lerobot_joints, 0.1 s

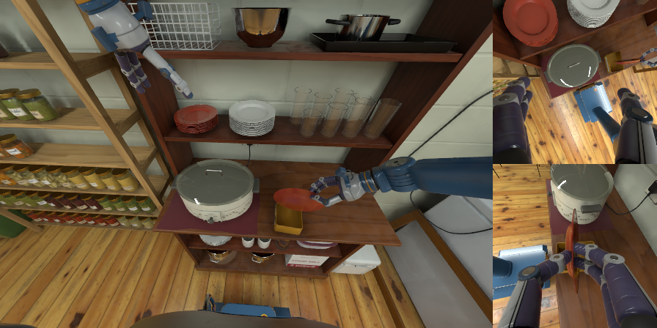R joints 153 41 113 18 -38 -29, 514 -211 234, 19 70 -69, 98 -16 11, 0, tips 0 -11 144, 12 5 146, -12 3 145. L joints 172 6 72 6 -82 64, 549 224 567, 28 -19 -94, -41 -91 6, 126, tips 0 75 145, 12 -74 147, -12 -74 147. Torso joints 789. Camera 161 4 705, 72 4 -69, 6 -100 0
{"right_j1.pos": 153.2, "right_j2.pos": 41.1, "right_j3.pos": 112.8, "right_j4.pos": 17.6, "right_j5.pos": -38.4, "right_j6.pos": -28.5, "right_grip.pos": 0, "right_thumb_x.pos": 0.0, "right_thumb_y.pos": -11.5, "right_thumb_z.pos": 144.2, "right_index_x.pos": 11.5, "right_index_y.pos": 4.9, "right_index_z.pos": 145.8, "right_middle_x.pos": -11.5, "right_middle_y.pos": 3.1, "right_middle_z.pos": 144.8, "left_j1.pos": 171.8, "left_j2.pos": 5.6, "left_j3.pos": 72.4, "left_j4.pos": 5.8, "left_j5.pos": -82.3, "left_j6.pos": 64.4, "left_grip.pos": 100, "left_thumb_x.pos": 0.0, "left_thumb_y.pos": 75.1, "left_thumb_z.pos": 145.4, "left_index_x.pos": 11.5, "left_index_y.pos": -74.1, "left_index_z.pos": 146.5, "left_middle_x.pos": -11.5, "left_middle_y.pos": -74.1, "left_middle_z.pos": 146.5, "t1.pos": 789.4}

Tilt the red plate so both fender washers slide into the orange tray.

{"right_j1.pos": 143.7, "right_j2.pos": 30.7, "right_j3.pos": 99.6, "right_j4.pos": 27.1, "right_j5.pos": -54.4, "right_j6.pos": -29.2, "right_grip.pos": 0, "right_thumb_x.pos": 0.0, "right_thumb_y.pos": 4.5, "right_thumb_z.pos": 136.2, "right_index_x.pos": 11.5, "right_index_y.pos": -14.5, "right_index_z.pos": 134.1, "right_middle_x.pos": -11.5, "right_middle_y.pos": -10.7, "right_middle_z.pos": 137.7, "left_j1.pos": 171.9, "left_j2.pos": 5.5, "left_j3.pos": 72.4, "left_j4.pos": 5.8, "left_j5.pos": -82.3, "left_j6.pos": 64.4, "left_grip.pos": 100, "left_thumb_x.pos": 0.0, "left_thumb_y.pos": 75.1, "left_thumb_z.pos": 145.4, "left_index_x.pos": 11.5, "left_index_y.pos": -74.1, "left_index_z.pos": 146.5, "left_middle_x.pos": -11.5, "left_middle_y.pos": -74.1, "left_middle_z.pos": 146.5, "t1.pos": 789.4}
